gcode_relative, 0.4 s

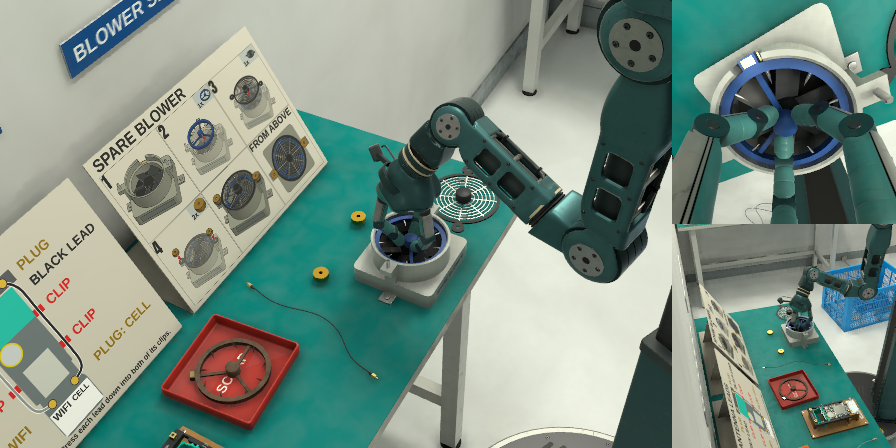R 375 113 68, 0 0 -100, -54 -84 0, 16, tips 0 -15 152, 14 8 152, -15 9 151. Camera -400 712 1076, 61 -36 -70, -57 -82 -7

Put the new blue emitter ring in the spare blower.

G91 G1 X0.0 Y0.0 Z0.0 A0.0 B0.0 C0.0 S27.9
M100 (thumb) 0.0 -20.5 6.3
M100 (index) 21.5 10.6 8.5
M100 (middle) -21.4 12.0 8.5
